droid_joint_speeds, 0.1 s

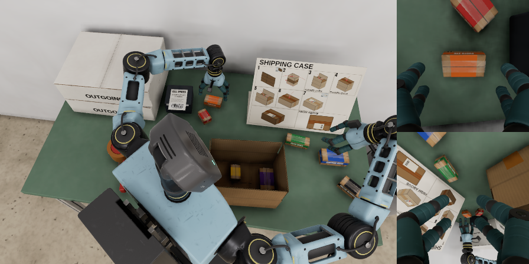R joints 75 37 -43 69 -87 105 31, 565 -200 245, -1 53 -85, -100 -1 0, 35, tips 19 -26 131, 19 26 131, -19 25 131, -19 -25 131. L joints 99 52 -108 83 -83 79 147, 536 309 82, 0 0 -100, -46 89 0, 101, tips 19 58 131, 19 -58 131, -19 -58 131, -19 58 131. Torso joints 610. Base. Camera -57 -200 1062, 35 37 -86, 70 -72 -2

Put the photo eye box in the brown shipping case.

[0.00, 0.00, 0.00, 0.00, 0.00, 0.00, 0.00, 0.69, 0.000, 0.000, 0.000, 0.000, 0.000, 0.000, 0.000, 0.000, 0.000, 0.000, 0.000, 0.000, -0.17, -0.05, -0.03, -0.05, -0.07, -0.18, 0.02, 0.10, 0.000, 0.000, 0.000, 0.000, 0.000, 0.000, 0.000, 0.000, 0.000, 0.000, 0.000, 0.000, 0.000, 0.000, 0.000, 0.00]
